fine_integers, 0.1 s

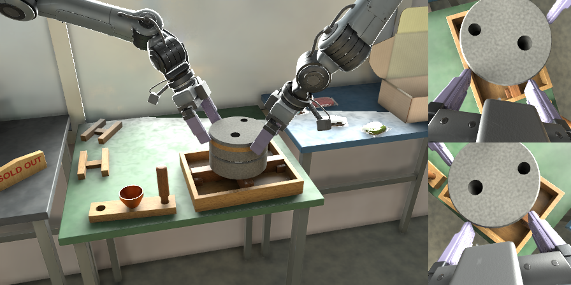R 56 -280 863, 32 34 -89, 72 -69 0, 94. L 145 -162 863, -23 -42 -88, -87 49 0, 94. Base. Camera -728 40 1346, 84 -20 -51, -25 -97 -2
5643,-28014,86333,-26483,-11338,-6542,9400,14464,-16247,86283,13573,-23274,3485,9400,0,0,0

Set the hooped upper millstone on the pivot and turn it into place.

6042,-27640,86523,-26411,-11335,-6822,9400,14065,-16513,86472,13376,-23167,3577,9359,6,2,1
